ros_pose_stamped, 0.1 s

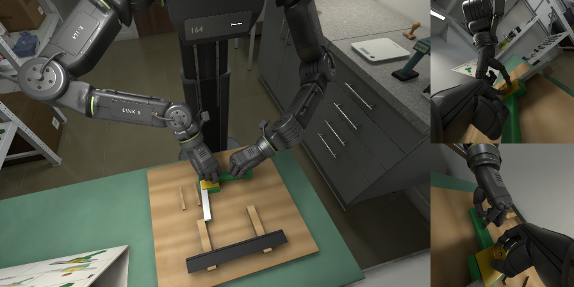R 426 -115 50, 0 0 -100, 91 42 0, 18, tips 13 23 104, 23 53 105, 5 54 105, -8 34 52, -18 33 47. L 434 -47 40, 6 -36 -93, -13 92 -36, 0, tips 18 -37 68, 15 -39 104, 5 -36 62, -9 -34 56, -19 -33 51. Base. Camera 745 -173 613, -60 15 -79, 26 96 -2
right_pose: {position: {x: 0.4263, y: -0.1146, z: 0.0501}, orientation: {x: 0.537, y: 0.843, z: 0.001, w: 0.002}}
right_gripper: {position: 0.0180}
right_thumb: {thumb_x: 0.0129, thumb_y: 0.0231, thumb_z: 0.1042}
right_index: {index_x: 0.0230, index_y: 0.0531, index_z: 0.1050}
right_middle: {middle_x: 0.0046, middle_y: 0.0544, middle_z: 0.1047}
right_ring: {ring_x: -0.0084, ring_y: 0.0337, ring_z: 0.0523}
right_little: {little_x: -0.0178, little_y: 0.0334, little_z: 0.0473}
left_pose: {position: {x: 0.4342, y: -0.0472, z: 0.0405}, orientation: {x: -0.070, y: 0.980, z: -0.183, w: 0.017}}
left_gripper: {position: 0.0000}
left_thumb: {thumb_x: 0.0180, thumb_y: -0.0367, thumb_z: 0.0675}
left_index: {index_x: 0.0146, index_y: -0.0391, index_z: 0.1042}
left_middle: {middle_x: 0.0049, middle_y: -0.0364, middle_z: 0.0624}
left_ring: {ring_x: -0.0086, ring_y: -0.0342, ring_z: 0.0556}
left_little: {little_x: -0.0190, little_y: -0.0326, little_z: 0.0505}
base: {forward: 0.0000, left: 0.0000, turn_left: 0.000}

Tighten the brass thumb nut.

right_pose: {position: {x: 0.4277, y: -0.1148, z: 0.0498}, orientation: {x: 0.570, y: 0.822, z: 0.001, w: 0.001}}
right_gripper: {position: 0.0030}
right_thumb: {thumb_x: 0.0178, thumb_y: 0.0594, thumb_z: 0.0855}
right_index: {index_x: 0.0169, index_y: 0.0326, index_z: 0.0962}
right_middle: {middle_x: 0.0041, middle_y: 0.0365, middle_z: 0.0956}
right_ring: {ring_x: -0.0084, ring_y: 0.0337, ring_z: 0.0503}
right_little: {little_x: -0.0173, little_y: 0.0339, little_z: 0.0454}
left_pose: {position: {x: 0.4332, y: -0.0481, z: 0.0275}, orientation: {x: -0.071, y: 0.982, z: -0.176, w: 0.015}}
left_thumb: {thumb_x: 0.0185, thumb_y: -0.0371, thumb_z: 0.0674}
left_index: {index_x: 0.0138, index_y: -0.0423, index_z: 0.1051}
left_middle: {middle_x: 0.0056, middle_y: -0.0362, middle_z: 0.0620}
left_ring: {ring_x: -0.0087, ring_y: -0.0341, ring_z: 0.0558}
left_little: {little_x: -0.0182, little_y: -0.0326, little_z: 0.0511}
base: {forward: 0.0001, left: 0.0001, turn_left: 0.000}
